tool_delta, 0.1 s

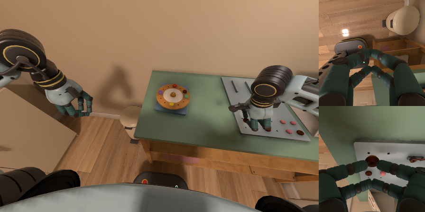R 390 396 222, 39 92 -3, 8 0 100, 12, tips 19 -13 109, 19 15 109, -19 6 107, -19 -6 107. L -285 329 229, 1 100 0, 28 -1 96, 0, tips 18 5 130, 19 -8 130, -19 -8 130, -19 6 130. Base. Camera 456, 0 80 61, 100 0 0

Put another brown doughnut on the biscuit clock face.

R555521462493500483488t500507496i500489493m500493495r500507495 L501500500500500500500t500498499i500503498m500504499r500496499 B500500500
